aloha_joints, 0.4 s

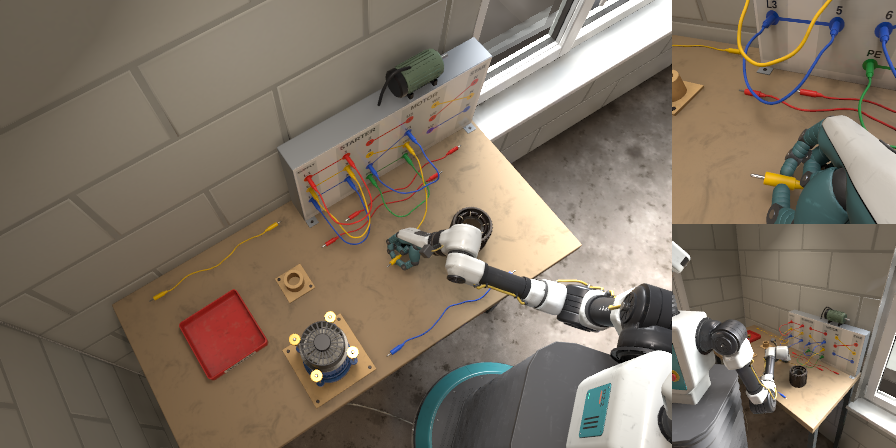R joints 1 16 106 16 -60 54, 496 -277 36, 29 50 -82, 81 -59 -8, 1, tips 18 34 107, 19 56 108, 7 44 65, -10 41 58, -22 41 53. Torso joints 422. Base. Camera 414 201 1418, 18 -35 -92, -94 -35 -5
[0.015, 0.284, 1.856, 0.280, -1.056, 0.943, 0.01, 0.018, 0.034, 0.107, 0.019, 0.056, 0.108, 0.007, 0.044, 0.065, -0.010, 0.041, 0.058, -0.022, 0.041, 0.053, 0.422, 0.000, 0.000, 0.000]

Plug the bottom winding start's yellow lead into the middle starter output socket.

[0.074, 0.324, 1.946, 0.227, -1.294, 1.439, 0.00, 0.018, 0.040, 0.104, 0.020, 0.051, 0.106, 0.007, 0.045, 0.063, -0.010, 0.041, 0.057, -0.021, 0.041, 0.052, 0.422, 0.000, 0.000, 0.000]
